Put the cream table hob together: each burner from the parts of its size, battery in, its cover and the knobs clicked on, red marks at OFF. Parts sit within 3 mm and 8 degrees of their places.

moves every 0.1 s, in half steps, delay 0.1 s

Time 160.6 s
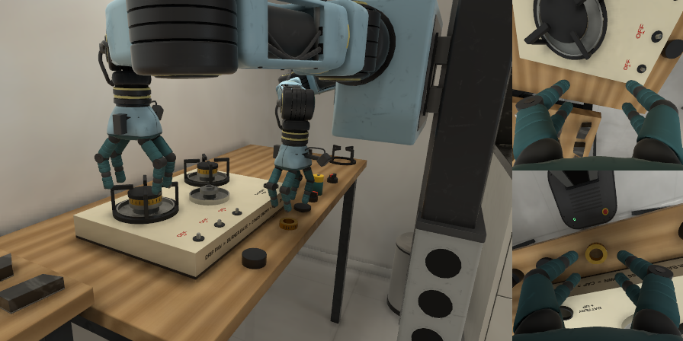C517 R522574439499600499436499424053t519466631i519534631m481534630r481466631e530512515 L449550395500600500597500477076t519546631i519454631m481454631r481546631e485491327

hold
hold
hold
R501514502t500505500i500495500m500495500r500505500
R502528503502502499500
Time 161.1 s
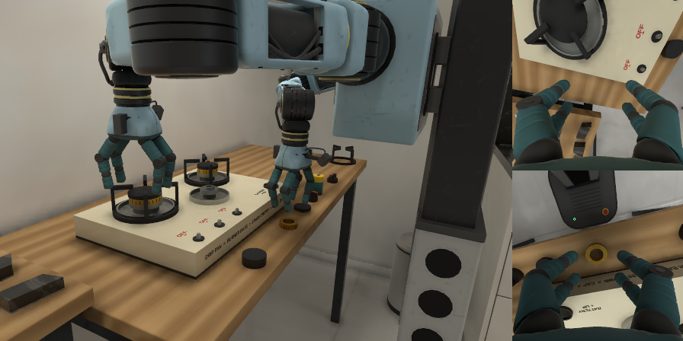C517 R522574440499600500436499423051t519467631i519534631m481533630r481467631e530513515 L449550395500600500597500477076t519546631i519454631m481454631r481546631e485491327

R502548503i500495500
R502558503t500503500i500495500m500496500r500504500
R502554503500500500500t500509498i500486497m500486497r500514497
R504544502t500503500i500494499m500495500r500505500
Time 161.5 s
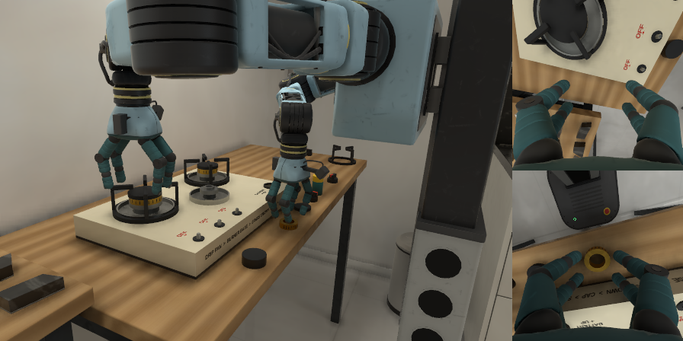C517 R522583440500600500435500424036t519474630i519526631m481526630r481474630e531516515 L449550395500600500597500477076t519546631i519454631m481454631r481546631e485491327

R504526502t500498501i500503501m500503501r500497501
hold
hold
Rr500498500
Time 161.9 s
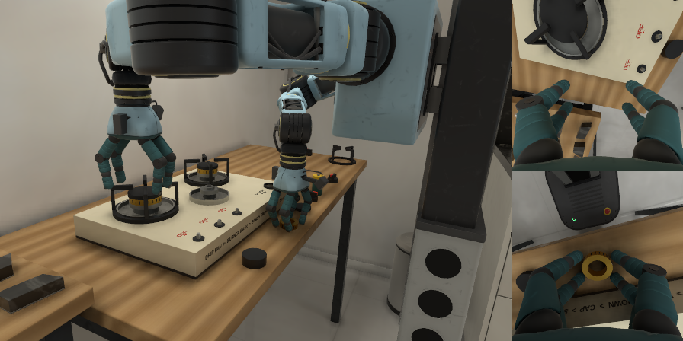C517 R522587440500600500435500424040t519472631i519528631m481528631r481472631e532518514 L449550395500600500597500477076t519546631i519454631m481454631r481546631e485491327

Ri500501500
hold
Rt500512500i500487500m500488500r500512500
hold
Rt500511500i500488500m500488500r500512500
Rt500502498i500496497m500496498r500504498
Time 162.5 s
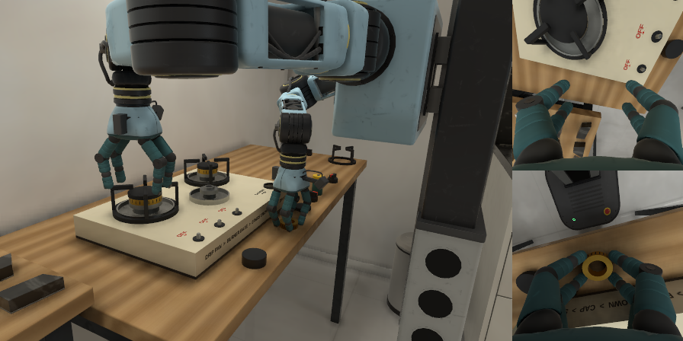C517 R522587440500600500435500424023t519480632i519520632m481522632r481479631e532518514 L449550395500600500597500477076t519546631i519454631m481454631r481546631e485491327

Rt500508496i500485493m500485494r500514494
Rt500515492i500475487m500474487r500524488
Rt500516493i500475488m500474488r500525488
Rt499514494m500477489
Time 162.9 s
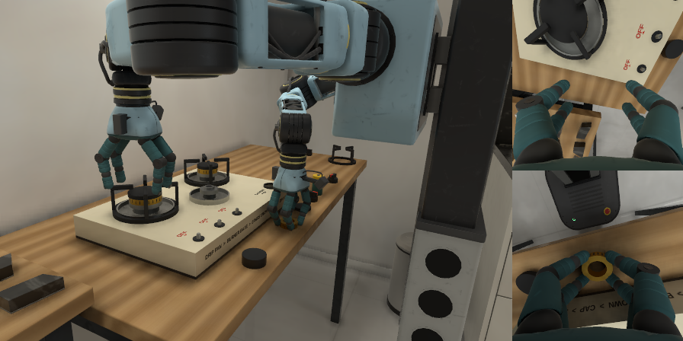C517 R522587440500600500435500424018t519483629i519517630m481518630r481481630e532518514 L449550395500600500597500477076t519546631i519454631m481454631r481546631e485491327

hold
hold
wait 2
R503490500
R503472500
